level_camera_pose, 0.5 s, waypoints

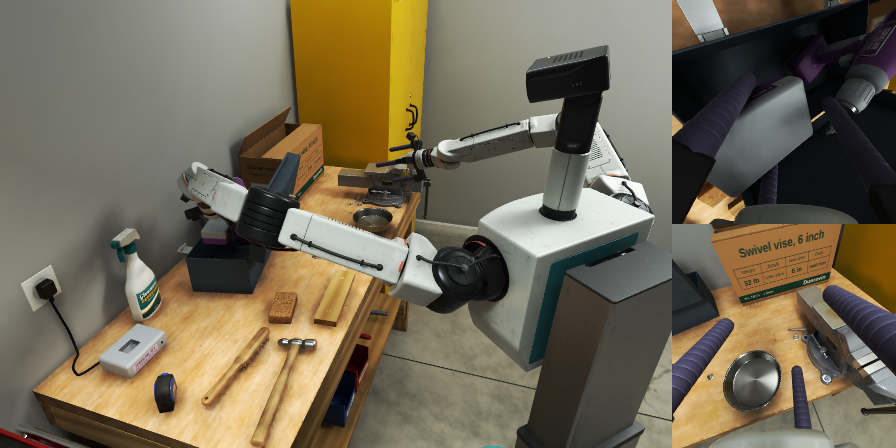R 174 656 1599, -77 34 54, 24 -62 75, 116. L -369 686 1241, 3 83 56, 17 -56 81, 89. Camera 873, -2 49 87, 100 3 0
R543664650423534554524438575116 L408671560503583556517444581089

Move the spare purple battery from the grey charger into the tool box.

L408695570503583556517444581070
